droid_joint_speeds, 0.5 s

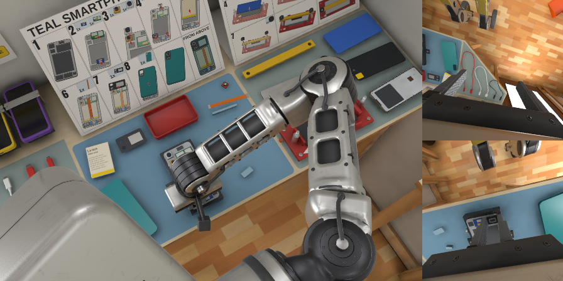R joints 81 42 -113 125 -113 71 -88, 307 -141 36, 0 0 -100, 7 100 0, 22. L joints -20 126 33 129 -58 76 -129, 319 248 288, 0 0 -100, 0 100 0, 110. Torso joints 436. Base. Camera 72 -38 981, 33 -21 -92, -54 -84 0

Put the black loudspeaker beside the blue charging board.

[0.00, 0.00, 0.00, 0.00, 0.00, 0.00, 0.01, 0.66, 0.00, 0.00, 0.00, 0.00, 0.00, 0.00, 0.00, 0.00, 0.000, 0.000, 0.000, 0.000]
